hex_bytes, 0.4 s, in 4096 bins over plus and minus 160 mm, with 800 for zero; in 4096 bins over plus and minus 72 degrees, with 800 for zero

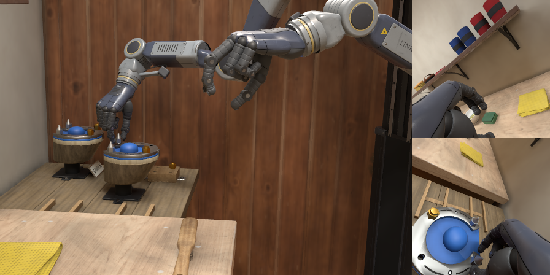R -225 354 1491, 0 100 1, -53 0 -85, 12, tips 15 28 124, 15 67 125, 7 43 74, -9 40 66, -21 39 60. L 31 141 898, -48 87 -13, 82 50 29, 36, tips 15 -21 125, 24 -72 125, 6 -72 125, -10 -40 66, -21 -39 59. Base. Camera 501, 0 23 97, 100 -2 0

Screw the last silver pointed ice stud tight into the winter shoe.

7F47EF7FF7F87FB3A3DF68008008008008008008008008008008008008008008008048007FF800800800A11800800800800800800800800800800800800800800800800800800
